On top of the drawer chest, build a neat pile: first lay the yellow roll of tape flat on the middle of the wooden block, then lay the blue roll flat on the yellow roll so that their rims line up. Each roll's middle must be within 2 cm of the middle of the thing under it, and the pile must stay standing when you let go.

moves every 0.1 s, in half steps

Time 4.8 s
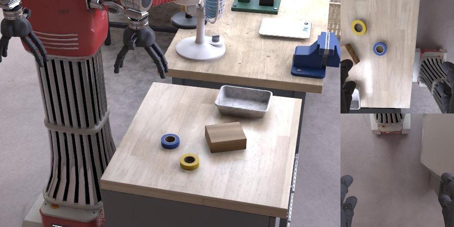C534 R376719652500600500597500475126t518426647i518574647m482574647r482426647e308672697 L472720630500600500403500525126t518574647i518426647m482426647r482574647e513679699

R500498502 L500498502
L506506497t500496500i500504500m500504500r500496500
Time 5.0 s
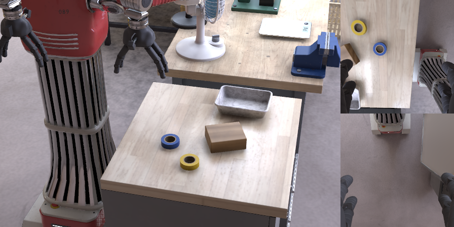C534 R376720652500600500597500475126t518426647i518574647m482574647r482426647e308672697 L472720630500600500403500525126t518574647i518426647m482426647r482574647e513679699

L518520488t500493500i500507500m500507500r500492500
L534540476t500490500i500510500m500510500r500490500
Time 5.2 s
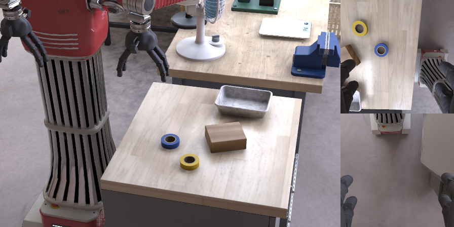C534 R376720652500600500597500475126t518426647i518574647m482574647r482426647e308672697 L475723628500600500403500525121t518569647i518432647m482432647r482568647e514680699

L545556468t500489500i500510500m500510500r500490500e507536491
L552568461t500491500i500511500m500511500r500490500e506538489
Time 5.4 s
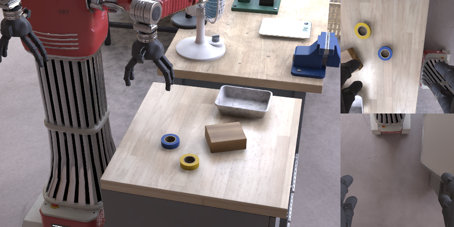C534 R376720652500600500597500475126t518426647i518574647m482574647r482426647e308672697 L480730624500600501403499525107t518561647i518438647m482438647r482562647e514683698

L554572457t500493500i500511500m500511500r500489500
L556570457t500495500i500511500m500511500r500489500e500530488
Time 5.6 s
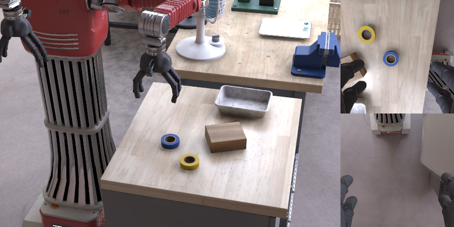C534 R376720652500600500597500475126t518426647i518574647m482574647r482426647e308672697 L486738619500600501403499525096t518557647i518445647m482445647r482555647e514686696

L556570459t500495500i500511500m500511500r500489500e496528483
L554570459t500494500i500510500m500510500r500490500e492524483
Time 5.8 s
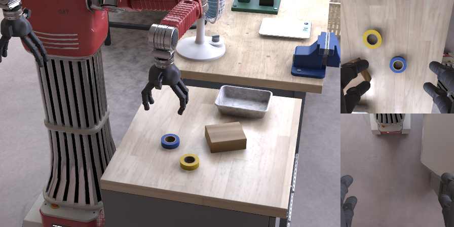C534 R376720652500600500597500475126t518426647i518574647m482574647r482426647e308672697 L492746615499600501403499525087t518554647i518451647m482451647r482549647e514689694

L554570459t500493500i500504500m500504500r500496500e489528478
L554574459t500492500i500503500m500503500r500496500e485532474
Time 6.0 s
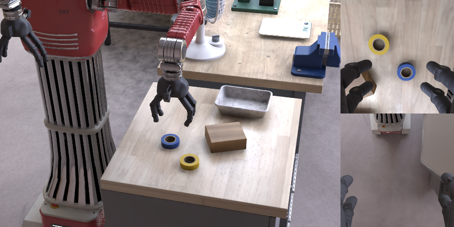C534 R376720652500600500597500475126t518426647i518574647m482574647r482426647e308672697 L498754610500600501403499525079t518550647i518454647m482454647r482546647e512692691

L552572459t500501500i500505500m500505500r500495500
L547570464t500493500i500519498m500519498r500481498
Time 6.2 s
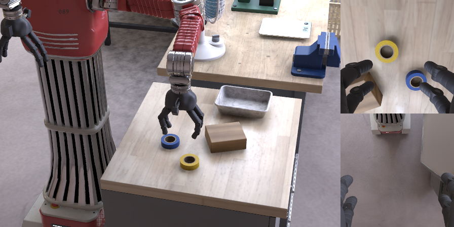C534 R376720652500600500597500475126t518426647i518574647m482574647r482426647e308672697 L504762606500600501403499525076t518549647i518457647m482457647r482543647e510695688

L536566473t500500499i500501500m500501500r500500499
L525554483t500496500i500496500m500496500r500504500
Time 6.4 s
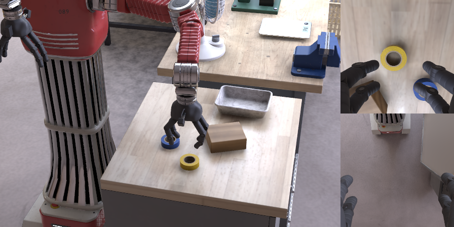C534 R376720652500600500597500475126t518426647i518574647m482574647r482426647e308672697 L507770603500600501403499525066t518545647i518463646m482463646r482537646e507698684

R502496502 L511538491t500498500i500492501m500492501r500509501
L505520497t500498500i500495500m500495500
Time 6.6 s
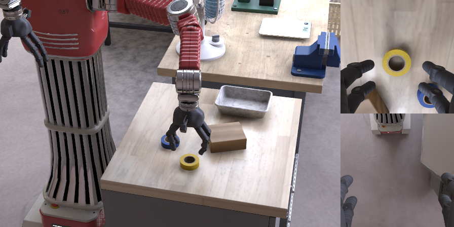C534 R376719652500600500597500475126t518426647i518574647m482574647r482426647e308672697 L508774602500600501403499525070t518544647i518458647m482458647r482543647e506700683

Li500498500m500498500
L500498502
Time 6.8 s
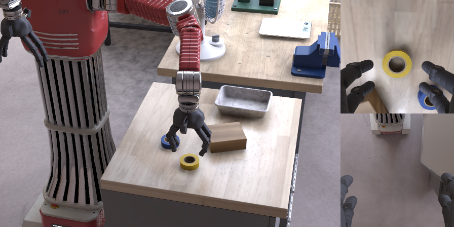C534 R376719652500600500597500475126t518426647i518574647m482574647r482426647e308672697 L508774602500600500403500525071t518544647i518457647m482457647r482543647e506701683

hold
hold
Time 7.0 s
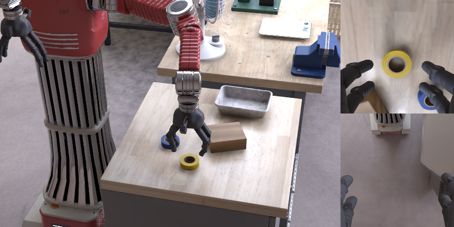C534 R376719652500600500597500475126t518426647i518574647m482574647r482426647e308672697 L508774602500600500403500525071t518544647i518456647m482456647r482543647e506701683

hold
hold
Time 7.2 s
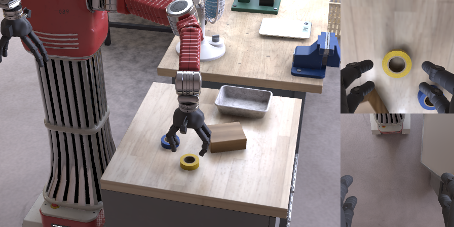C534 R376719652500600500597500475126t518426647i518574647m482574647r482426647e308672697 L508774602500600500403500525071t518544647i518456647m482456647r482543647e506701683

L501494504
hold
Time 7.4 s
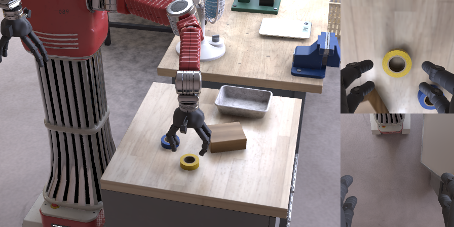C534 R376719652500600500597500475126t518426647i518574647m482574647r482426647e308672697 L508774602500600500403500525071t518544647i518456647m482456647r482543647e506701683

hold
hold
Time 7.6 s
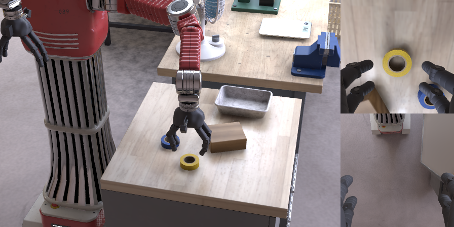C534 R376719652500600500597500475126t518426647i518574647m482574647r482426647e308672697 L509774602500600500403500525071t518544647i518456647m482456647r482543647e506701683

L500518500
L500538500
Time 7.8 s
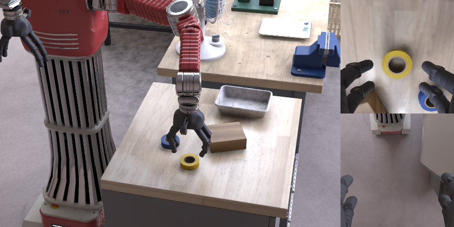C534 R376719652500600500597500475126t518426647i518574647m482574647r482426647e308672697 L508777602500600500403500525071t518544647i518456647m482456647r482543647e506701683

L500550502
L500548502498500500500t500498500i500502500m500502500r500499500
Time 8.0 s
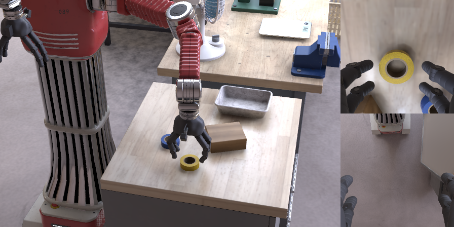C534 R376720652500600500597500475126t518426647i518574647m482574647r482426647e308672697 L508782602500600500403500525071t518544647i518456647m482456647r482543647e506703682

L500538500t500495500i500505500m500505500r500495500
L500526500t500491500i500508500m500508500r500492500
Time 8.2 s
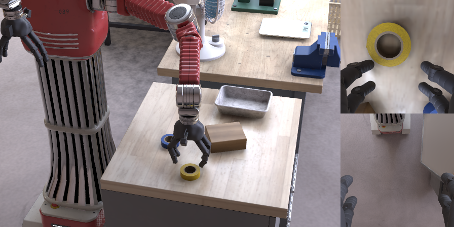C534 R376719652500600500597500475126t518426647i518574647m482574647r482426647e308672697 L509786602500600500403500525068t518542647i518458647m482458647r482542647e505705682

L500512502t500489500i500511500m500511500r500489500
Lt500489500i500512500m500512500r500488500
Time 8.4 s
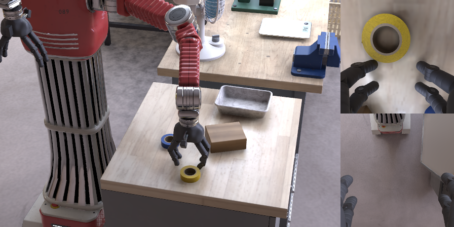C534 R376719652500600500597500475126t518426647i518574647m482574647r482426647e308672697 L508788602500600500403500525056t518535647i518463647m482463647r482537647e505706681

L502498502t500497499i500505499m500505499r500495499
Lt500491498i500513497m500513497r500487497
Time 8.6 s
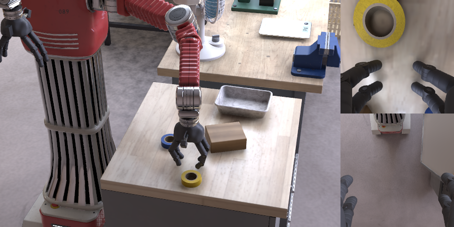C534 R376719652500600500597500475126t518426647i518574647m482574647r482426647e308672697 L509788602500600500403500525045t518531646i518470646m482470646r482530646e505706681

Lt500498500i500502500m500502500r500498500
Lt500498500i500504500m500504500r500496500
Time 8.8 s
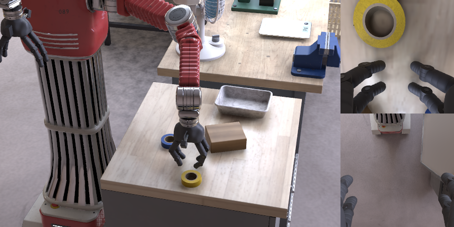C534 R376719652500600500597500475126t518426647i518574647m482574647r482426647e308672697 L509788602500600500403500525037t518527646i518474646m482474646r482526646e505706681

Lt500493499i500511498m500511498r500489498
L500496502t500500501i500499501m500499501r500501501
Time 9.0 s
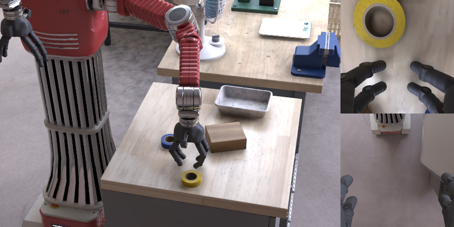C534 R376719652500600500597500475126t518426647i518574647m482574647r482426647e308672697 L509788602500600500403500525029t518524645i518479645m482479645r482521645e505706681

L500492502t500502501i500496501m500496501r500504501
L500474502
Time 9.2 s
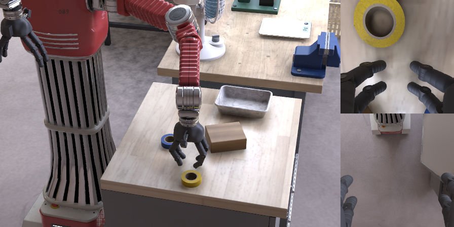C534 R376719652500600500597500475126t518426647i518574647m482574647r482426647e308672697 L509787602500600500403500525036t518527647i518474646m482474646r482526647e505706681

L500452500498500500500
L499422490492500503500
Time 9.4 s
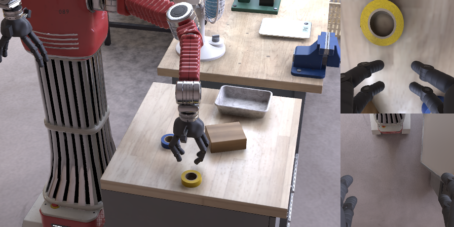C534 R376719652500600500597500475126t518426647i518574647m482574647r482426647e308672697 L508781602500600498403500525039t518528647i518472647m482472647r482528647e506704682

Re500500500 L501406478483500506500t500501500i500498500m500498500r500502500e516466518
L501420450475500507500t500505500i500495500m500495500r500505500
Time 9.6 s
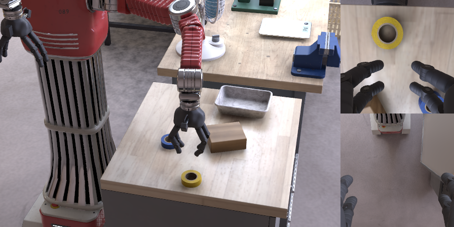C534 R376719652500600500597500475126t518426647i518574647m482574647r482426647e308672697 L508771598497600491403500525041t518528647i518472647m482472647r482528647e508701685

L498450423471500506500t500508500i500492500m500492500r500508500
L498486413473500506500t500511500i500490500m500490500r500510500
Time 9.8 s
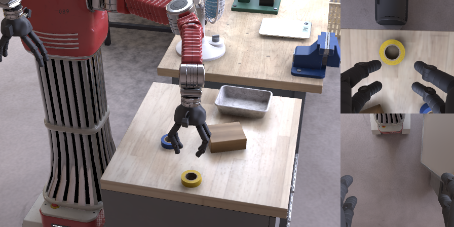C534 R376719652500600500597500475126t518426647i518574647m482574647r482426647e308672697 L508767588495598480403500525051t518534647i518467647m482467647r482533647e506700682

L498514423477500507500t500511500i500488500m500488500r500512500
L501526450483500504500t500511500i500488500m500488500r500512500
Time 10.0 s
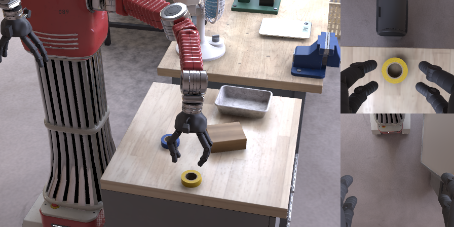C534 R376720652500600500597500475126t518426647i518574647m482574647r482426647e308672697 L508769580493596473403500525064t518541647i518460647m482460647r482540647e501702678

L501526478492500501500t500508500i500491500m500491500r500509500
L501516494
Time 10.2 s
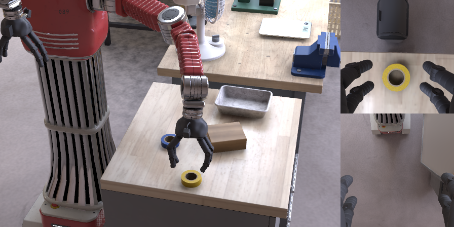C534 R376719652500600500597500475126t518426647i518574647m482574647r482426647e308672697 L508772578492595471403500525075t518546647i518454647m482455647r482545647e499705676

hold
L500498502498500500500
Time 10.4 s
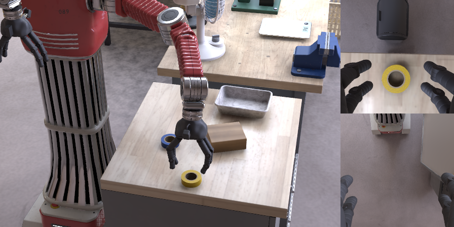C534 R376719652500600500597500475126t518426647i518574647m482574647r482426647e308672697 L508773578493595471403500525077t518547647i518454647m482454647r482546647e498705676

L502496502
hold
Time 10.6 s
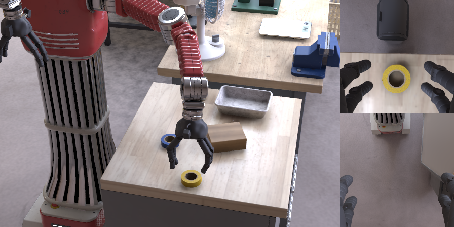C534 R376719652500600500597500475126t518426647i518574647m482574647r482426647e308672697 L508773578493595470403500525077t518547647i518453647m482453647r482546647e499705676

L500500502
L500518502
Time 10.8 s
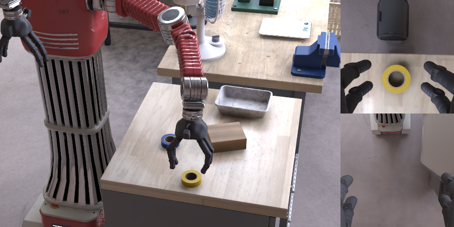C534 R376719652500600500597500475126t518426647i518574647m482574647r482426647e308672697 L508773578493595470403500525077t518547647i518453647m482453647r482547647e499705676

L502536502
L502544500500500502500
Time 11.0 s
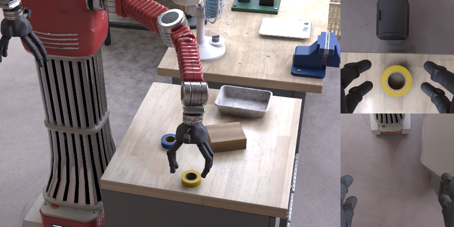C534 R376719652500600500597500475126t518426647i518574647m482574647r482426647e308672697 L508778578492595470403500525077t518547647i518453647m482453647r482547647e498707676

L502546500t500498500i500502500m500502500r500499500
L502536502t500494500i500505500m500505500r500495500
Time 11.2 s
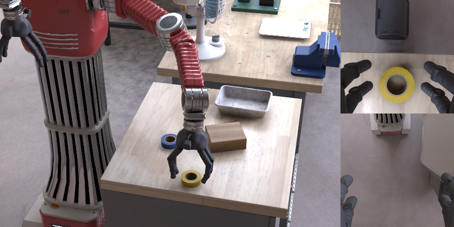C534 R376719652500600500597500475126t518426647i518574647m482574647r482426647e308672697 L508782578492595470403499525077t518547647i518454647m482454647r482546647e497710675

L500526502t500491500i500509500m500509500r500492500
L500512502t500489500i500511500m500511500r500489500
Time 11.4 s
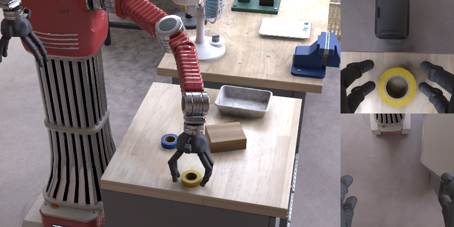C534 R376719652500600500597500475126t518426647i518574647m482574647r482426647e308672697 L508786578492595470403500525065t518540647i518459647m482459647r482541647e497712674

L500502502t500498500i500502500m500502500r500498500
Lt500495499i500508499m500508499r500492499
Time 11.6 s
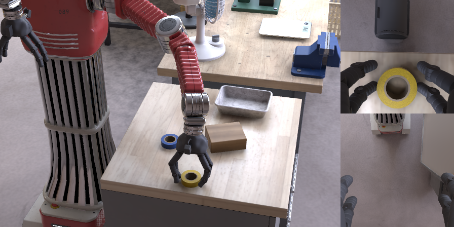C534 R376719652500600500597500475126t518426647i518574647m482574647r482426647e308672697 L508786578492595470403500525057t518536647i518463647m482463647r482538647e497712674

Lt500489498i500517497m500517497r500483497
Lt500481496i500526494m500527494r500473494
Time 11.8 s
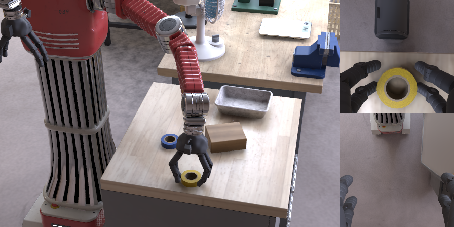C534 R376719652500600500597500475126t518426647i518574647m482574647r482426647e308672697 L508786578492595470403500525049t518533646i518468646m482464646r482536646e496712674

Li500522494m500526493r500474493
Lt500506502i500491502m500503500r500496500
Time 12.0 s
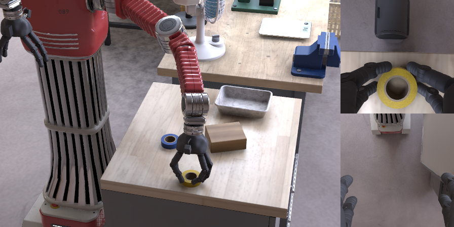C534 R376719652500600500597500475126t518426647i518574647m482574647r482426647e308672697 L508786578492595470403500525020t518521643i518484642m482465646r482536646e496712674

Lt500511503m500504500r500495500
L500494502
